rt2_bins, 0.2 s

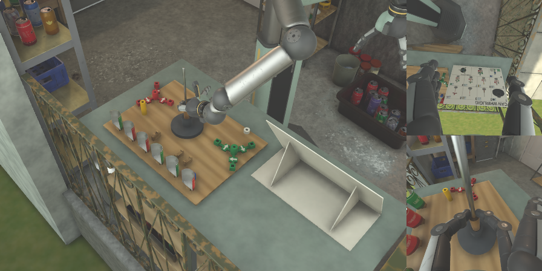R 152 -575 151, -86 -11 -50, -13 99 0, 4, tips 0 -13 145, 23 99 132, 0 8 146, -23 103 129. L 481 -46 448, 0 0 -100, 93 37 0, 126, tips 0 76 145, 23 -74 147, 0 -74 147, -23 -74 147. Camera 1229 -950 1232, -62 25 -75, 38 92 0

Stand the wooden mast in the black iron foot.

0 128 129 123 128 128 128 255 128 138 122 128 123 132 128 113 117 128 124 131 128 129 128 128 128 128 0 128 128 128 128 128 128 128 128 128 128 128 128
